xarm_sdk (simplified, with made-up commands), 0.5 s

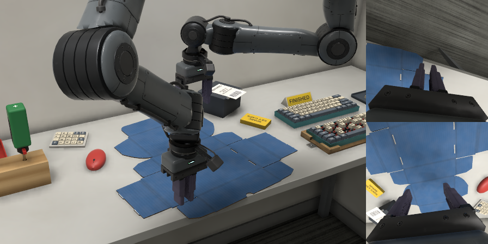R 260 -3 958, 0 0 -100, -2 100 0, 80. L 3 202 871, 0 0 -100, -4 100 0, 17. Base. Camera -701 687 1518, 73 -50 -47, -56 -83 1
right.set_servo_cartesian([260.2, -3.3, 958.0, -179.8, -0.1, -178.7])
right.set_gripper_position(723)
left.set_servo_cartesian([3.5, 202.0, 871.3, -179.9, 0.1, -177.8])
left.set_gripper_position(152)
base.move(0.0, 0.0, 0.0)

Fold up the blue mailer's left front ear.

right.set_servo_cartesian([177.7, -30.6, 881.5, -179.8, 0.0, -178.2])
left.set_servo_cartesian([3.5, 202.2, 871.4, -180.0, 0.1, -177.9])
left.set_gripper_position(3)
base.move(-0.1, 0.0, 0.0)
